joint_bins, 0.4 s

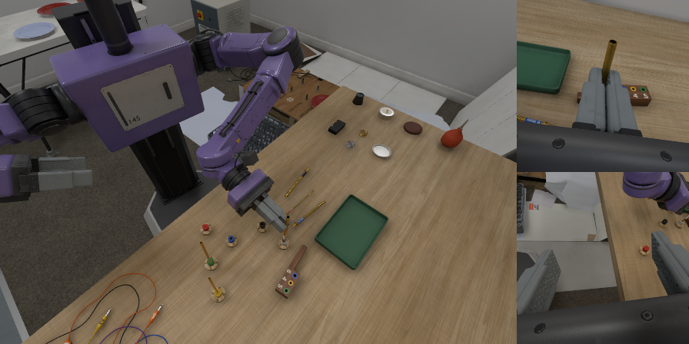R joints 141 97 65 128 122 83 -98, 361 -222 193, 11 88 -47, 90 11 41, 94. L joints 109 22 65 102 -3 94 81, 653 56 94, 96 17 -23, 17 -98 0, 6. Torso joints 614. Camera 808 -123 572, -49 37 -79, 60 80 0

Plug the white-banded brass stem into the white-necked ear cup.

128 128 128 128 128 128 128 255 127 128 128 128 127 128 129 0 128
